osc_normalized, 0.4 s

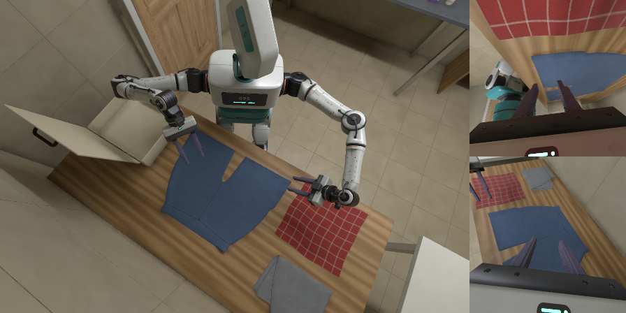R 432 -199 281, 56 31 -77, 48 -88 0, 58. L 487 252 121, -33 -62 -71, 88 -47 0, 50. Base. Camera 714 0 1119, -33 -3 -94, -6 100 -1

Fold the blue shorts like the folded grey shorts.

[0.458, 0.252, -0.174, 0.005, 0.002, 0.038, 0.14, -0.015, -0.022, -0.093, 0.000, 0.000, -0.014, 0.22, 0.000, 0.000, 0.000]
